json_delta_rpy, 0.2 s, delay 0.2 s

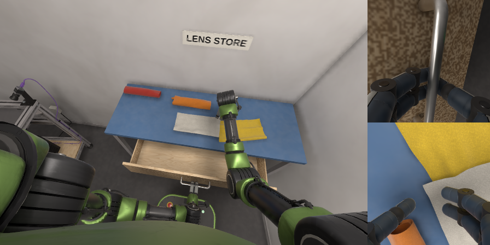R 646 -119 915, 5 0 -100, -96 26 -5, 32, tips 0 -25 146, 12 24 147, -12 24 147. L 262 -21 738, 87 0 -49, -49 0 -87, 0, tips 0 8 143, 12 0 144, -12 1 143. Base. Camera 101 11 1670, 51 9 -86, 17 -99 0

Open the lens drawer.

{}
